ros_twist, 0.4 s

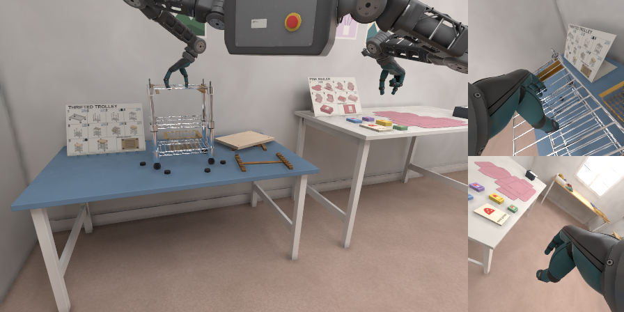R 454 -367 413, 2 0 -100, 63 -78 1, 25, tips 15 19 124, 15 75 126, 6 44 74, -10 40 66. L 172 572 399, 4 -1 -100, 68 -73 3, 72, tips 16 -4 125, 21 -94 125, 4 -88 125, -12 -93 122. Base. Camera -917 -293 529, 84 42 -34, 45 -89 2

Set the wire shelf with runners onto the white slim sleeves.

right_twist: {linear: {x: 0.000, y: 0.000, z: 0.000}, angular: {x: 0.00, y: 0.00, z: 0.00}}
right_gripper: {position: 0.025}
right_thumb: {thumb_x: 0.000, thumb_y: 0.000, thumb_z: 0.000}
right_index: {index_x: 0.000, index_y: 0.000, index_z: 0.000}
right_middle: {middle_x: 0.000, middle_y: 0.000, middle_z: 0.000}
right_ring: {ring_x: 0.000, ring_y: 0.000, ring_z: 0.000}
left_twist: {linear: {x: -0.001, y: 0.000, z: 0.040}, angular: {x: 0.01, y: 0.04, z: 0.00}}
left_gripper: {position: 0.075}
left_thumb: {thumb_x: -0.001, thumb_y: -0.002, thumb_z: 0.000}
left_index: {index_x: 0.000, index_y: 0.009, index_z: 0.000}
left_middle: {middle_x: 0.000, middle_y: -0.004, middle_z: 0.000}
left_ring: {ring_x: -0.003, ring_y: 0.004, ring_z: 0.000}
cmd_vel: {linear: {x: 0.000, y: 0.000}, angular: {z: 0.000}}
